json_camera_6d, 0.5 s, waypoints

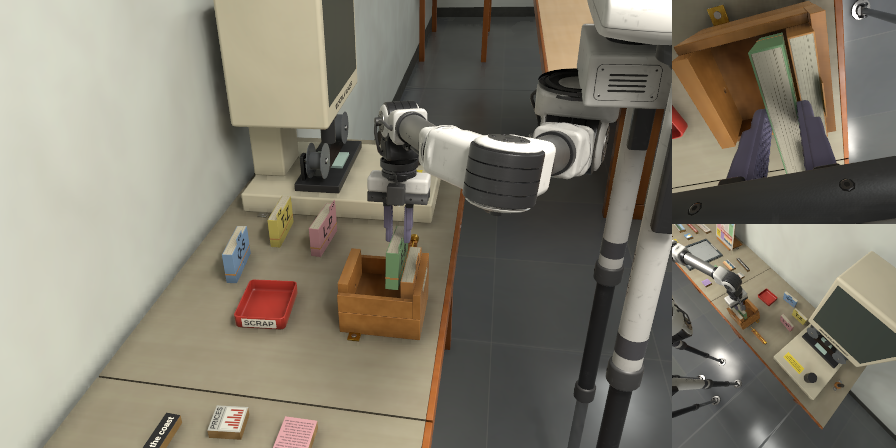R 119 21 1239, 2 92 39, 97 7 -23, 24. Base. Camera 821, -6 -87 -50
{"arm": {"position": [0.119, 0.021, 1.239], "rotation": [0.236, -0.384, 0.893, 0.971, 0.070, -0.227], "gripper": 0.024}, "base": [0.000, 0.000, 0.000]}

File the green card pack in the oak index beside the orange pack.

{"arm": {"position": [0.122, 0.047, 1.249], "rotation": [0.233, -0.457, 0.859, 0.972, 0.074, -0.224], "gripper": 0.000}, "base": [0.000, 0.000, 0.000]}
